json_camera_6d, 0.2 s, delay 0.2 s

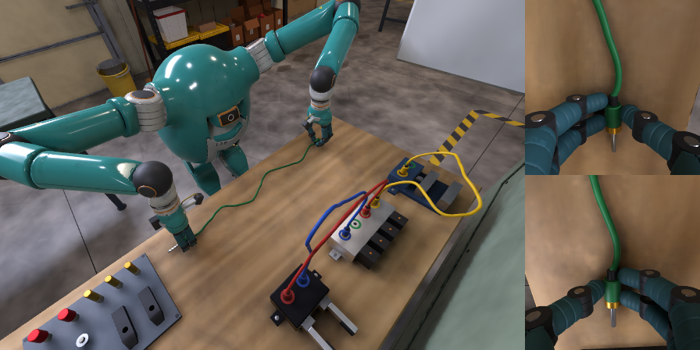R -211 172 627, 1 70 71, 67 52 -53, 11, tips 0 -15 146, 12 13 147, -12 14 146. L 201 -129 859, 11 63 77, -66 -53 53, 12, tips 0 16 146, 12 -12 147, -12 -13 147. Base. Camera 586, -6 -66 -75
{"right": {"position": [-0.211, 0.172, 0.627], "rotation": [0.745, -0.484, 0.459, 0.667, 0.525, -0.528], "gripper": 0.011, "thumb": [0.000, -0.015, 0.146], "index": [0.012, 0.013, 0.147], "middle": [-0.012, 0.014, 0.146]}, "left": {"position": [0.201, -0.129, 0.859], "rotation": [-0.741, 0.569, -0.357, -0.662, -0.528, 0.532], "gripper": 0.012, "thumb": [0.000, 0.016, 0.146], "index": [0.012, -0.012, 0.147], "middle": [-0.012, -0.013, 0.147]}, "base": [0.000, 0.000, 0.000]}

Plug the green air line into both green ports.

{"right": {"position": [-0.210, 0.166, 0.623], "rotation": [0.744, -0.482, 0.463, 0.668, 0.531, -0.521], "gripper": 0.000, "thumb": [0.000, 0.016, 0.128], "index": [0.012, -0.009, 0.136], "middle": [-0.012, -0.011, 0.135]}, "left": {"position": [0.201, -0.133, 0.855], "rotation": [-0.740, 0.571, -0.355, -0.662, -0.528, 0.531], "gripper": 0.000, "thumb": [0.000, -0.018, 0.127], "index": [0.012, 0.010, 0.135], "middle": [-0.012, 0.014, 0.134]}, "base": [0.000, 0.000, 0.000]}
